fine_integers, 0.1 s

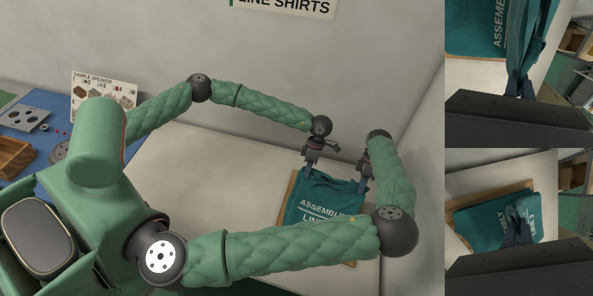R 839 -450 1033, -35 -14 -93, -85 -36 38, 9. L 758 -257 1034, -35 -14 -93, -85 -36 38, 8. Base. Camera -92 -608 2059, 50 49 -72, 70 -72 0
83864,-45020,103268,23366,-15540,-3057,876,75816,-25681,103410,23359,-15527,-3066,842,0,0,0

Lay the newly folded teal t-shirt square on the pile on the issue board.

85664,-44239,101635,23092,-15388,-3148,580,77618,-24921,101713,23124,-15365,-3320,415,19,-5,-2
